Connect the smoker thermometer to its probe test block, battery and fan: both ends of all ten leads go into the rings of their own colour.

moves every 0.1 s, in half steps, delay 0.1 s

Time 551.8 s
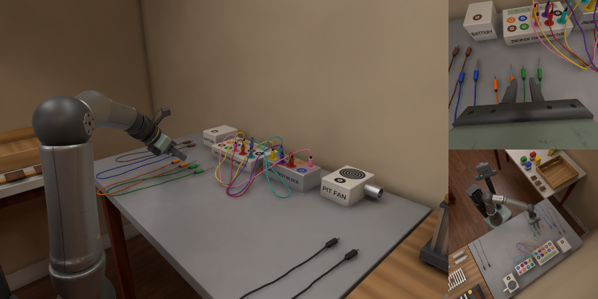C521 R461602498556571542560500420026e429537385

R506504503502500498500
R511510507505500495500
R520520515510502487500
R528526522513502479500
R527536524512500483500
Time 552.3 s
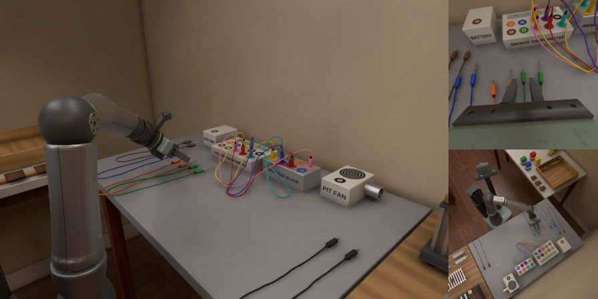C521 R465605500561565545559500419026e430537387

R524540519507498491500e533508530
R517532512
R507522505502500498495
R500512502
R502508500500500500479
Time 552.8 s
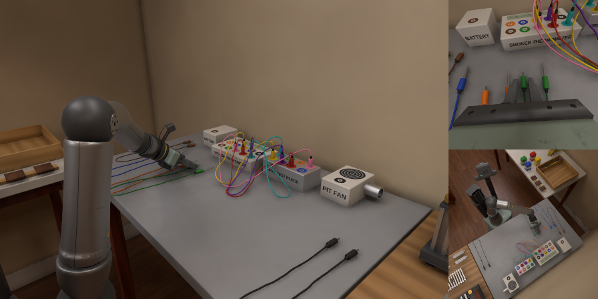C521 R469613504565558549559500420021e437539394

hold
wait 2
R500502498
R497494496500500504500
R493484493500502512500
R491474491504504531500
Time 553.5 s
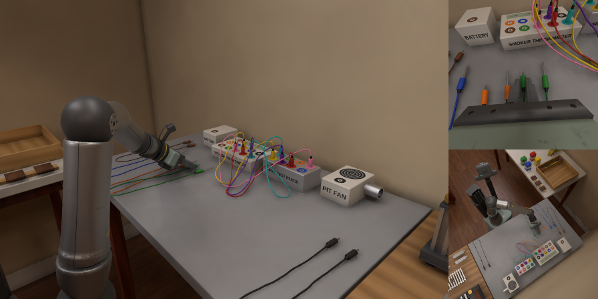C521 R469612503564560548559502419012e437539394

R489468491508504551500
R489466491510508562500
R493466493512512564500
R493468495514516566500
R498466498515524576500
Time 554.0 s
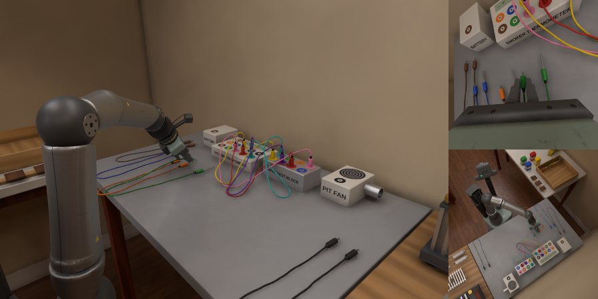C521 R467604501532580551543536417012e431536385

R504464500515532587500
R514466504515540591500
R519470506511546590500
R527474509507552586500e556510507
R531476510504558581500
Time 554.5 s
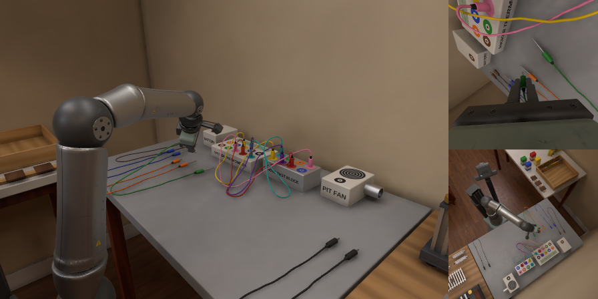C521 R470595501486579560472555421012e438537385

R535478510501566575500
R534480514498572568500
R540480519497578558500
R545482524498584548500
R545484526502580534500
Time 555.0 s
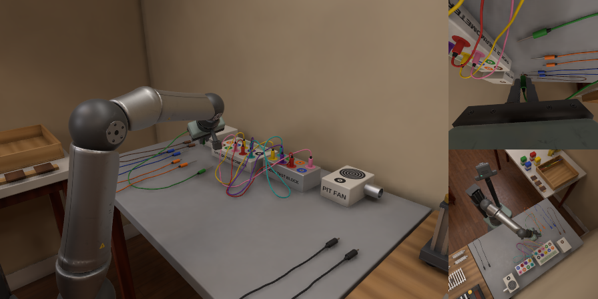C521 R481589505485567573407514467012e444538385

R543488528504572519500
R545490528503564510500
R563490544503542504500
R587492563502518502500
R590504568494504503500
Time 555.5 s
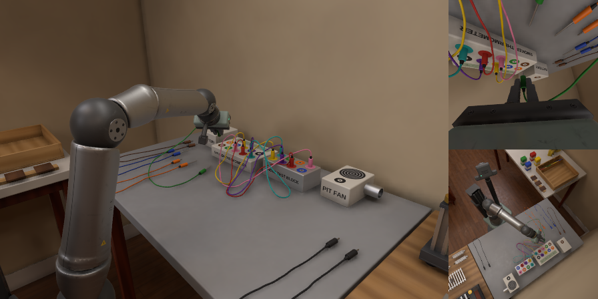C521 R496585515516564575402500520012e443539389

R571510557484500502500
R546524538479500503500
R520538519481502504500
R500538504486502502500
R488534497486500502500
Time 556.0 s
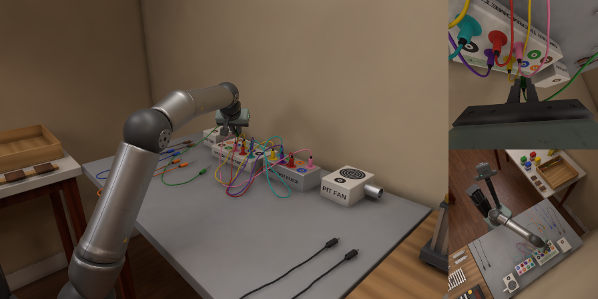C521 R509591526514575564402500522012e460549407

R481520488488500502500
R470508484490500503500
R468500484494500501500
R474498485
R485498490
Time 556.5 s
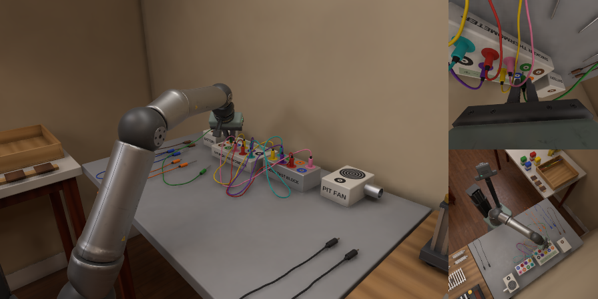C521 R503595523513581557402500522012e457548407

hold
hold
hold
hold
hold
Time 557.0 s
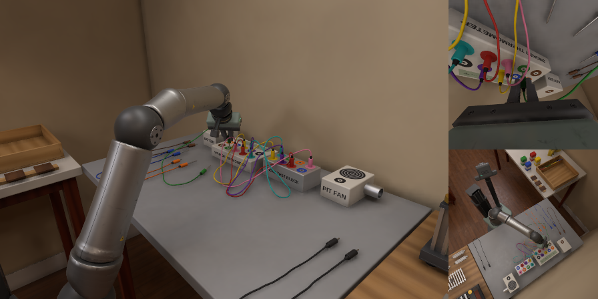C521 R502595522513581557402500522012e456547406

hold
hold
hold
R496506501
R494510501
R496512500
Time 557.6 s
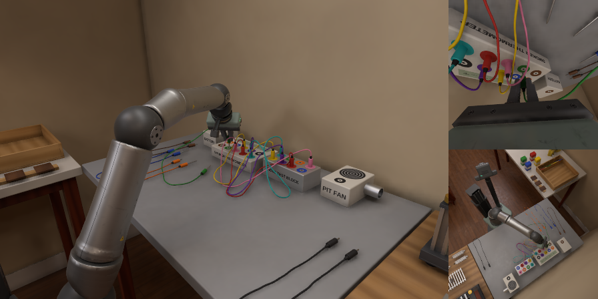C521 R501595522513581558402500522012e456547406

R500514500
R500518500
R500520500
R500526502498500502500
R500534504494498503500
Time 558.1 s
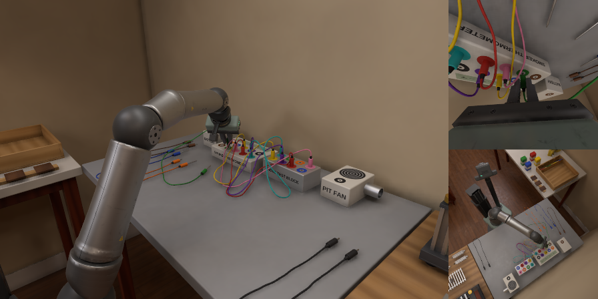C521 R501598522514580558402501522012e455547406

R500532504
R500534504
R500530504496500503500
R500524502
R500514502496500503500
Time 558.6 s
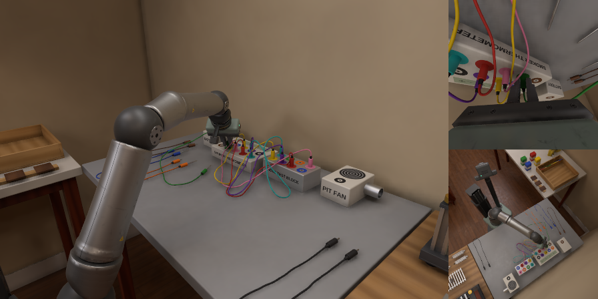C521 R501600522513581558402501521012e456547406

R500506500498500502500
R498502500
hold
hold
hold
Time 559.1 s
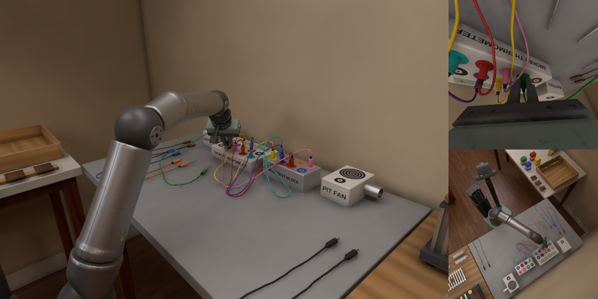C521 R501600522513581557402501522012e456547406

hold
hold
hold
hold
hold
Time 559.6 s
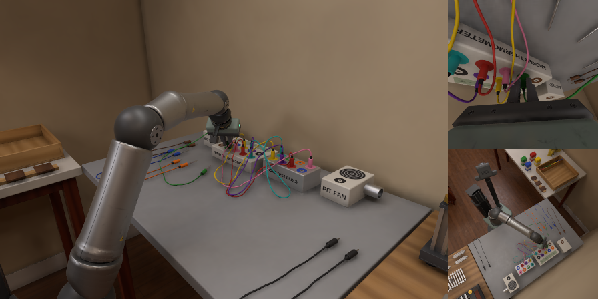C521 R501600522513581557402501522012e456547406

R500502500500500502510
R500502500500500502507
R500502500
hold
R500498500
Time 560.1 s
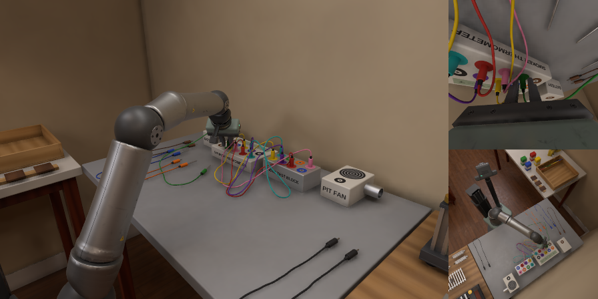C521 R501601522513581557402500522019e456547406

R499488494
R498474486
R494450469500498498500
R490428454499492492503
R483416439494470469500
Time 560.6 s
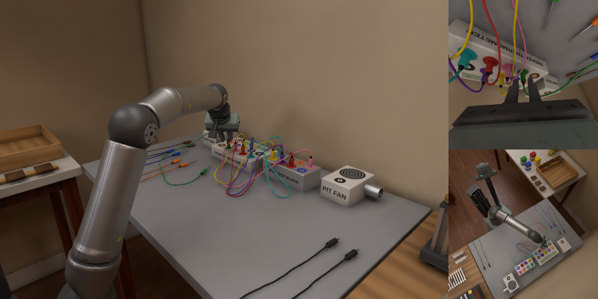C521 R500592517513581557402501520020e454545403

R478422435489446444503
R464436435483434429500
R449452443475432424500
R439464452469432426500
R439472456465432427500
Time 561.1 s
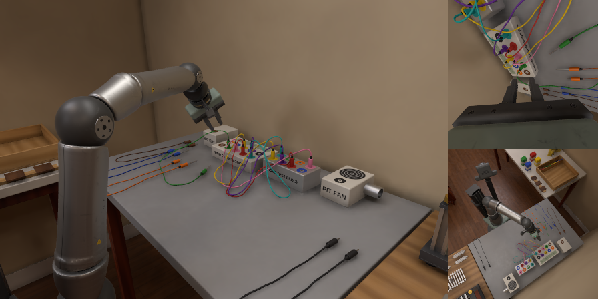C521 R490575501529578555423553466025e437538387

R436480460459432428500
R432484461454434430500
R432496461450436433500
R432512463444438435500
R451546476439440438500
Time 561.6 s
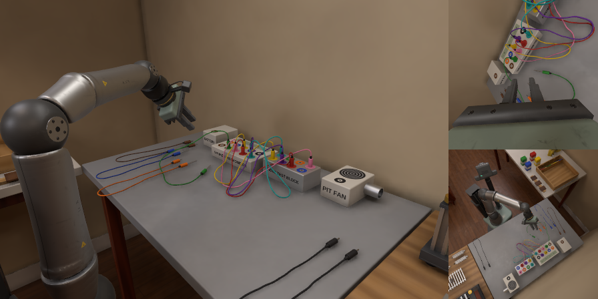C521 R471571490548574547502552415025e422536376

R471576488440444446500
R492586497451456460500
R502580502465470473500
R505562505481486488500
R503540504
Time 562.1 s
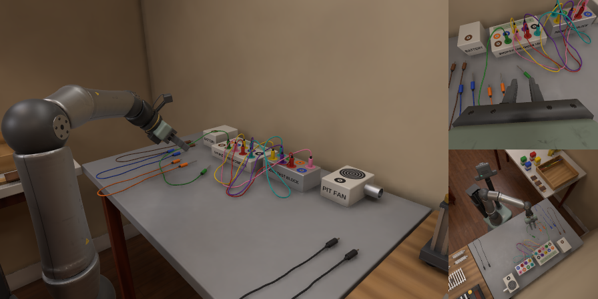C521 R467590488560571536551501414025e422536377

R502518500
hold
hold
hold
R506504501502492498500
R514512502502480496500
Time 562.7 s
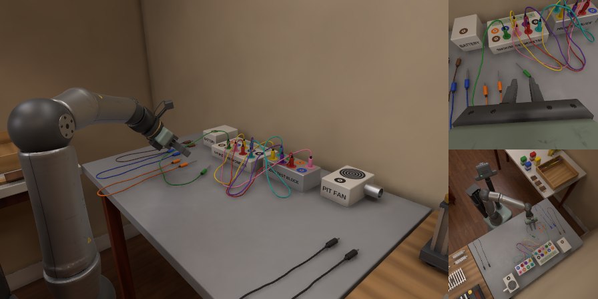C521 R467594488560571536551500414025e423536378

R522520501505462495500
R526524503509450491500
R520516500509460493500
R512508501504478497500
R506504501502488498500
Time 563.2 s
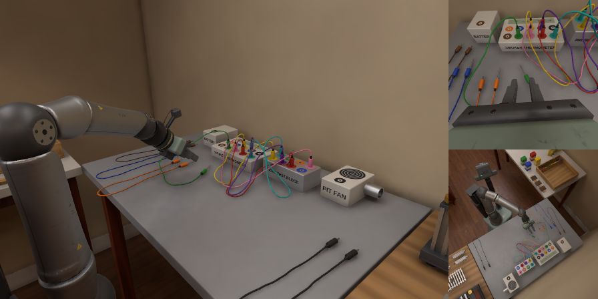C521 R472599488549566557575500434025e418536371

R504506500502490498500
R504506500502488498500
R506506501502488498500
R506504501502490498500
R506504501502490500500
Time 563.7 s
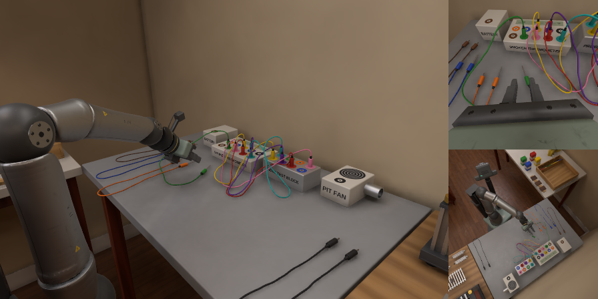C521 R474600488544564564582500443025e419536370

R504506500502488500500
R504506500504488499500
R504506500502490498500
R506504501502490498500
R506504501502490498500
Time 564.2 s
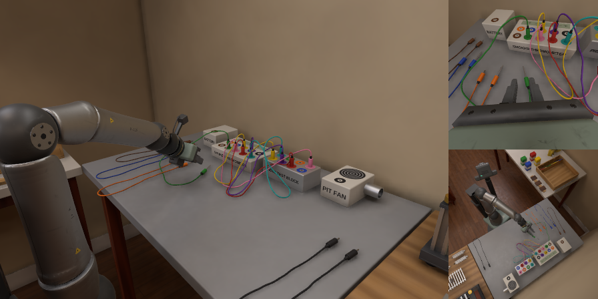C521 R475601489537562569588501452025e421536369

R506502501504488499500
R506504501502488498500
R506512503502490498500
R507524507
R511532511500496500500
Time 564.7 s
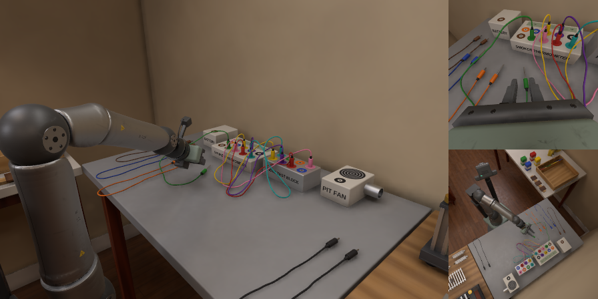C521 R477603489531559574592500461025e427536367

R511534511500496500500
R507532511502496500500
R505528507
R503524504500500500497
R502514502
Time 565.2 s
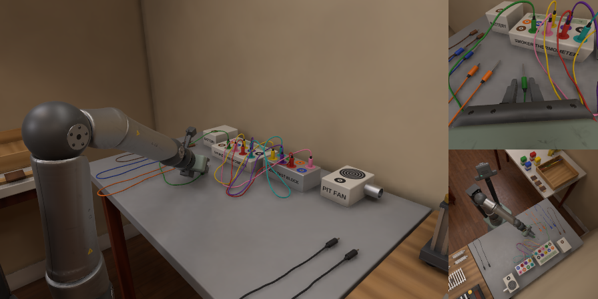C521 R479612492528559576593501464025e433536372

R500506500500500500476
hold
hold
hold
R498498500
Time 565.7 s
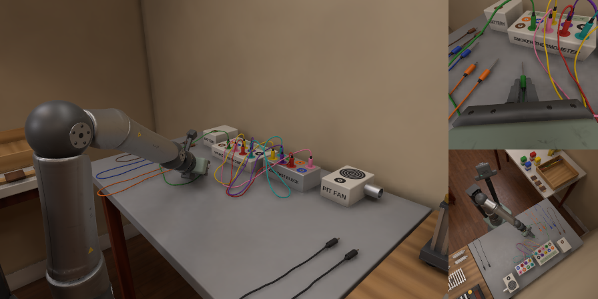C521 R479613492529558576593500464012e433536373

R497488496498500504500
R497474494497500512500
R497466492493502523500e551506462
R495464489490504531500e565510460
R496458487489508541500e575516465
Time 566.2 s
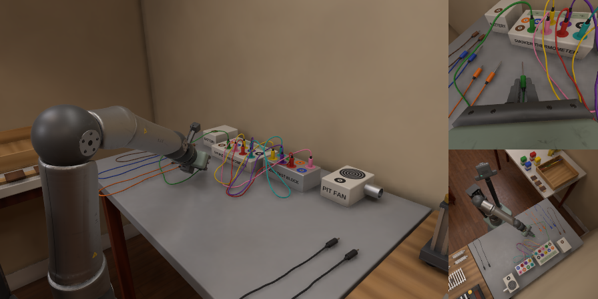C521 R478607490522565573592511463012e439537368

R496444481484518563500e595528467
R499434476480530580500e602534476
R505434472481544584500e567524492
R510440471482554582500
R514446468486560579500
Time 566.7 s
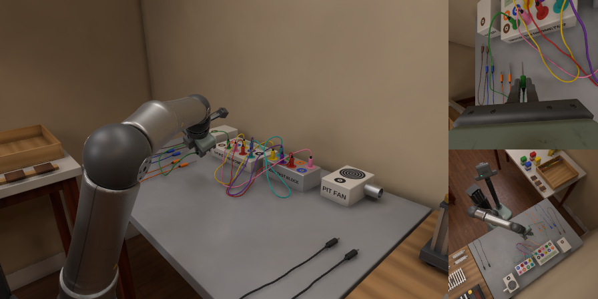C521 R479592484492579561555555437012e461543361

R520452466489564573500
R525454465491570569500
R529458465492572567500
R531460466492574565500
R536458466490578563500
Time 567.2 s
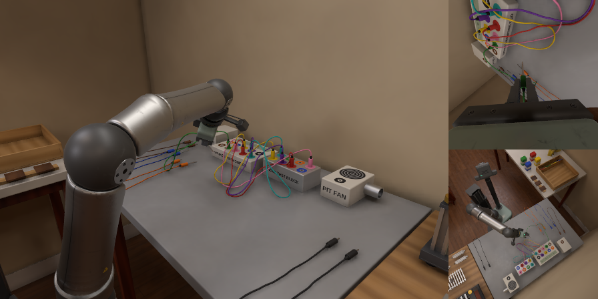C521 R485579475479573565465556425012e456542357

R542452467489580559500
R554450472487580555500
R569452482486580551500e439480567
R584456492486582545500
R596468508494582532500
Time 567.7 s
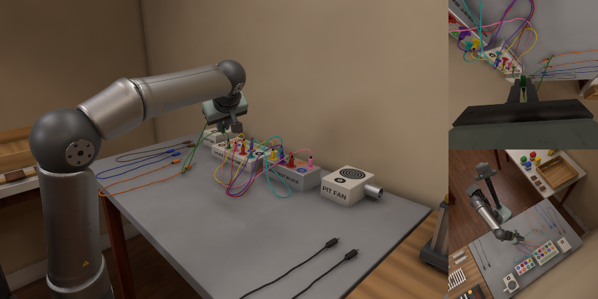C521 R500566467493573568404514475012e441537363

R605478517501582520500
R611488528509578507500
R619494535516568498500
R607498533517544494500
R593504534513516494500
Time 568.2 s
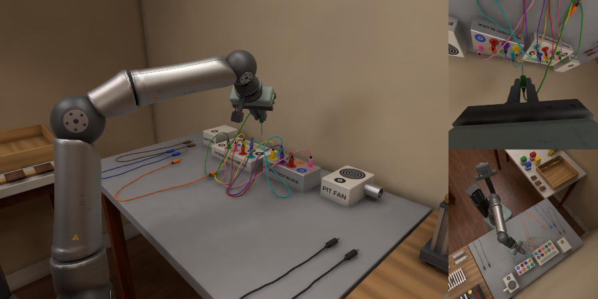C521 R529561474531569566409500542012e429539398

R585506529509502495500
R577528532496500501500e571544577
R566556536481500508500
R544578532472500513500
R522578517472500513500
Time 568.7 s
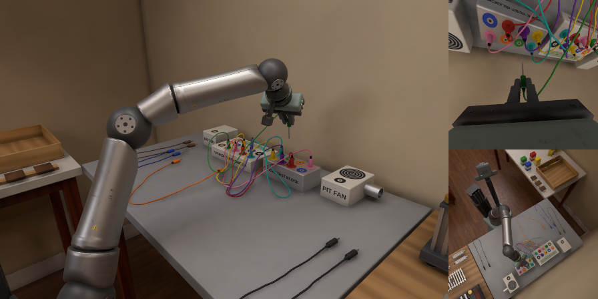C521 R550570483531573561411500546012e446550419

R505560509483500508500
R501540504494500503500
R500518500
R500506500
hold
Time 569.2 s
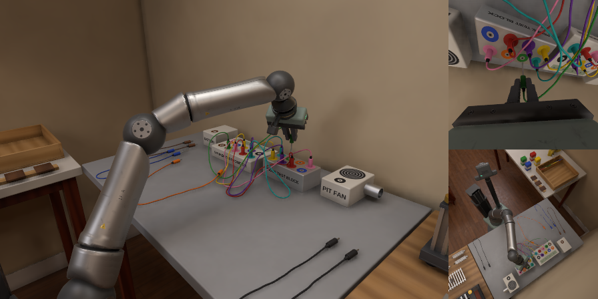C521 R552582484527581552411500546012e453556426

hold
R498508500
R496516498
R498516500
R500514500e497506508
R500516500e497506510
